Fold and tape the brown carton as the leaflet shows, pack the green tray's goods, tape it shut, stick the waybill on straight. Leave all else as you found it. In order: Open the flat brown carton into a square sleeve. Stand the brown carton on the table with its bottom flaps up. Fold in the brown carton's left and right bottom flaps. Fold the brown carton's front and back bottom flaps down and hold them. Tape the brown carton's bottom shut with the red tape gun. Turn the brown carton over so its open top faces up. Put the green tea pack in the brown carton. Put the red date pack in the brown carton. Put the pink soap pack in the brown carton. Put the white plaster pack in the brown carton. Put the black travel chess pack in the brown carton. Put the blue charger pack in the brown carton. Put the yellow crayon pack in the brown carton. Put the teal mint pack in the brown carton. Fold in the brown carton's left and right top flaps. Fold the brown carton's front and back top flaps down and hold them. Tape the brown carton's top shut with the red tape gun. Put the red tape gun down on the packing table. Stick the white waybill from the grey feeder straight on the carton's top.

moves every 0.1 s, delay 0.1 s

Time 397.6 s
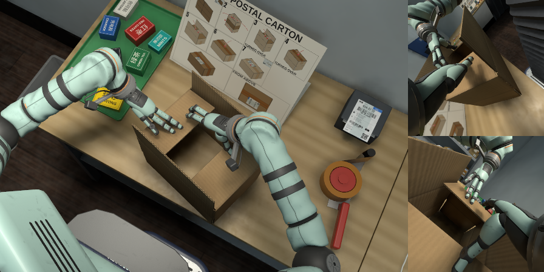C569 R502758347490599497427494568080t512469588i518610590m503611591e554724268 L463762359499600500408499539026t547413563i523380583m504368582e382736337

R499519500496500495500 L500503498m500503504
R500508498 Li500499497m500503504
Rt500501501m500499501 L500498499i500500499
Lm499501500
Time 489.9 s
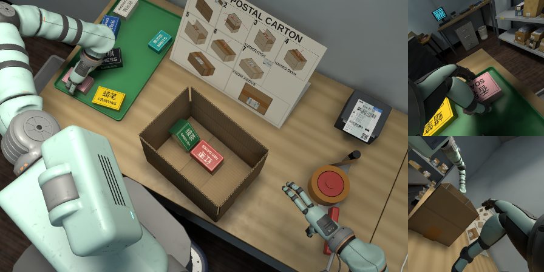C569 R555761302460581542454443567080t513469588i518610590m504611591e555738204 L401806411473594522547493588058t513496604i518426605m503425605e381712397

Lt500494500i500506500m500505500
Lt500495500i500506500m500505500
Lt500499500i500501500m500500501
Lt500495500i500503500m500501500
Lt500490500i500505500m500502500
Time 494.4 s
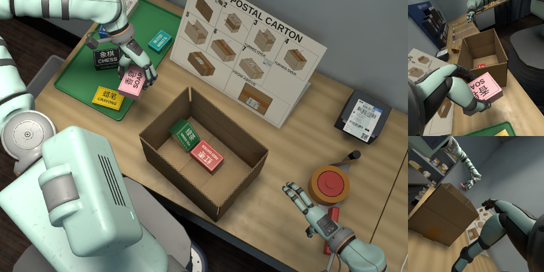C569 R555761302460581542454443567080t513469588i518610590m504611591e555738204 L454750382476591467406485530050t513492604i517430605m503429605e374691390

hold
L508493493500493500500
L518488487501485501500
L523487484501482501500
L525489482500482500500
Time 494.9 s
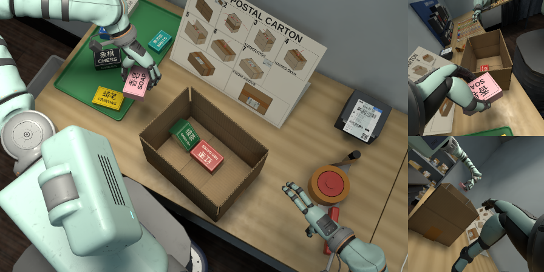C569 R555761302460582542454443567080t513469588i518610590m504611591e555738204 L460748378479591465403484516050t513492604i517430605m503429605e376690391

L528491479500482500500e517491505
L531492476501482500500e524488506
L534495473501481500500e532486507
L536497471500481500500
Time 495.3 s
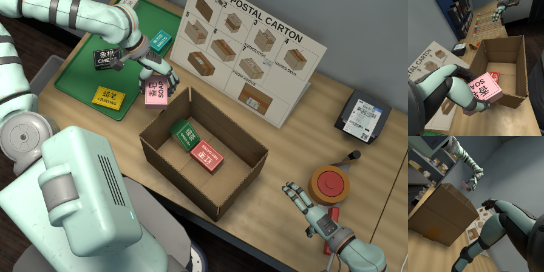C569 R555762302460582542454443567080t513469588i518610590m504611591e555738204 L473745369489591461402483488050t513492604i517430605m503429605e386685394

L538498469500482500500
L538499468501482500500
L538498468501482500500
L539498468501482500500
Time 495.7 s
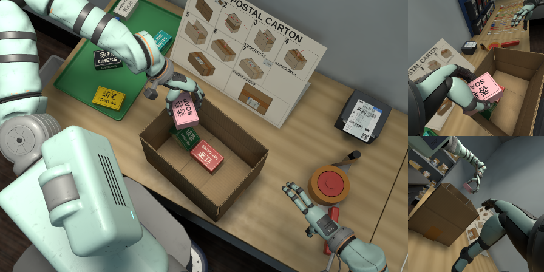C569 R555761302460582542454443567080t513469588i518610590m504611591e555738204 L491744356499592460409482462050t513492604i517430605m503429605e409677394

L539498468501482500500t499489499
L538499469501481500500
L537500470500482500500
L535503472500483500500
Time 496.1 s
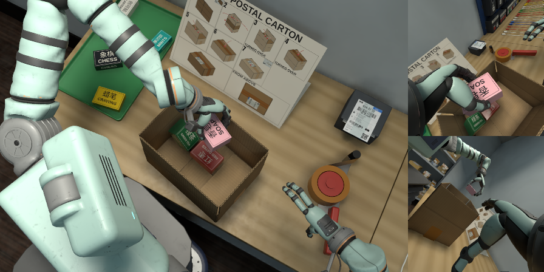C569 R555762302460581542454443567080t513469588i518610590m504611591e555738204 L509744343508592462424481438050t512492604i517430605m503429605e436669385

L525516479501487500500
L515530487501493499500
L506542495500497499500
L501549500t502488500
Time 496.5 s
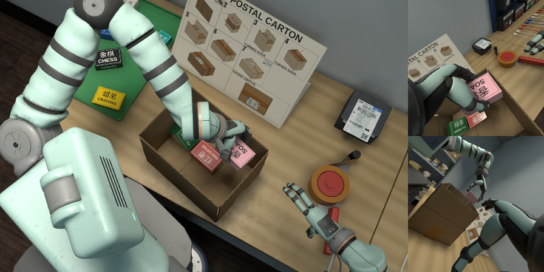C569 R555762302460581542454442567080t513469588i518610590m504611591e555738204 L520754335514592464434481427050t512492604i517430605m503429605e453675379

L498553501
L498553501e520540503
L499553501
L498552500
